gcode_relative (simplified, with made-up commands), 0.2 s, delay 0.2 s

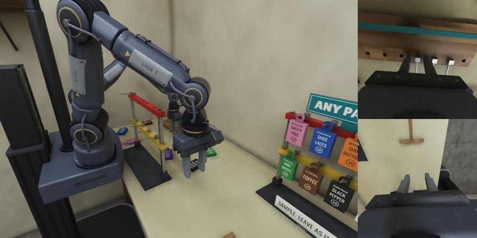R 292 -510 224, 0 0 -100, -100 -5 0, 40. L 558 116 40, 3 0 -100, 0 -100 0, 34. Base. Camera 49 -870 559, 44 81 -38, 87 -49 -2

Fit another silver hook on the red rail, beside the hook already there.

T2 G91 G1 X0.0 Y0.0 Z0.0 A0.0 B0.0 C0.0 S0.0
